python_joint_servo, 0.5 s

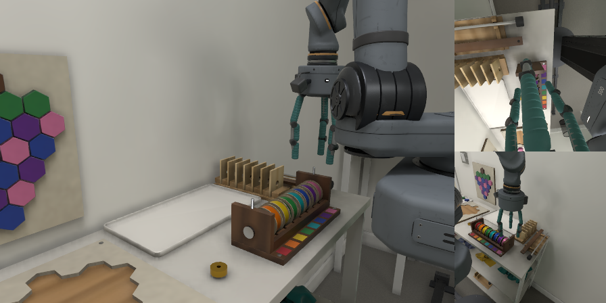R joints -39 87 2 131 -14 54 -9, 346 -82 131, 1 -1 -100, -80 -60 -1, 76. Torso joints 736. Base. Camera 53 609 308, 61 -76 -23, -78 -63 0
arm.servo_j([-0.679, 1.519, 0.037, 2.282, -0.244, 0.944, -0.164])
arm.gripper.move(0.076)
torso.move(0.736)
base.move(0.000, 0.000, 0.000)

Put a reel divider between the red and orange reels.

arm.servo_j([-0.634, 1.305, 0.123, 2.022, -0.315, 1.160, -0.336])
